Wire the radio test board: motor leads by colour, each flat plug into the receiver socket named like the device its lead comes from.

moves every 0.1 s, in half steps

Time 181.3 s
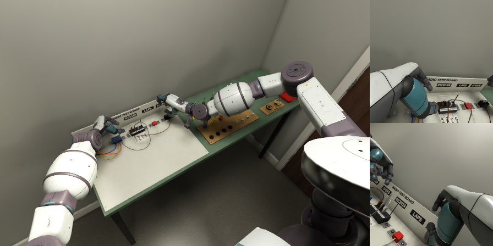C550 R481710458443573538439431540023t524528634i525589635m508554593e626632426 L427710420551574544563503422023t521472653i522412655m509445593e428651265

R545416482497504497500e565450501 L484412455504502524500
R547422481496504495500 L488418449502504524500
R544420486 L491420453503504520500
R542428487498502499500e550444493 L494430454502502516500
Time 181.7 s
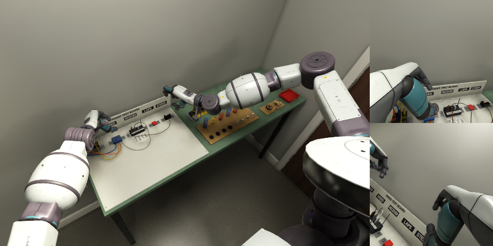C550 R492693454445574538439433543026t524526633i525591635m508554593e639620425 L424693410539580545560515422026t521474653i522410655m509445593e426641251

R536440488498502499500e539448491 L497440459501502512500
R530448490 L499446465501502510500
R525462493 L499460473
R518472497499500498500 L499472482501502504500
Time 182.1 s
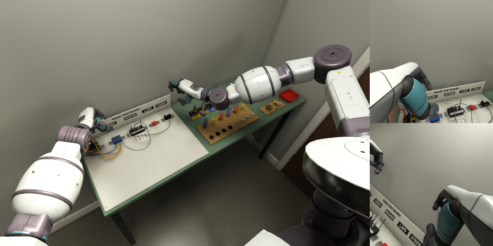C550 R498683452446575538439434544026t524526633i525591635m508554593e647612424 L424682403534582546558520421026t521474653i522410655m509445593e426637242

R510482499 L499486490
L499494496500500500500
R500500500
hold
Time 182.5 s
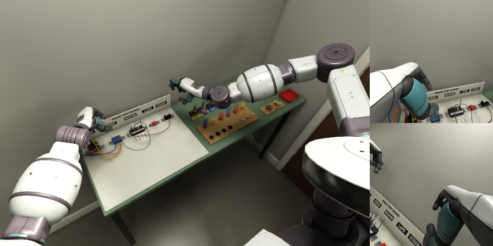C550 R499681452446575538439434544026t524526633i525591635m508554593e649610423 L424681402533582546558521421026t521474653i522410655m509445593e426636240

L500500500
hold
hold
hold
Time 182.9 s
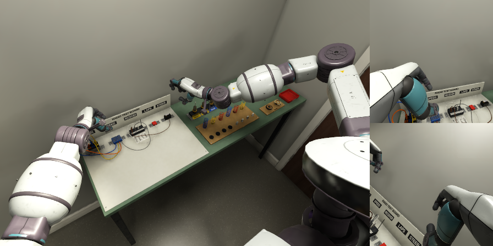C550 R499681452446575538439434544026t524526633i525591635m508554593e649610423 L424680402533582546558521421026t521474653i522410655m509445593e426636240

hold
hold
hold
hold
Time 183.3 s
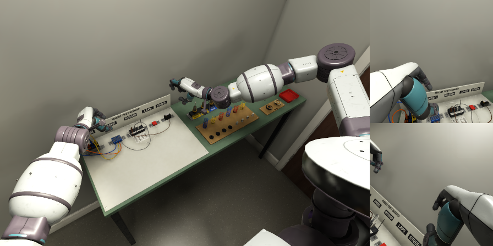C550 R499681452446575538439434544026t524526633i525591635m508554593e649610423 L424681402533582546558521421026t521474653i522410655m509445593e426636240

done
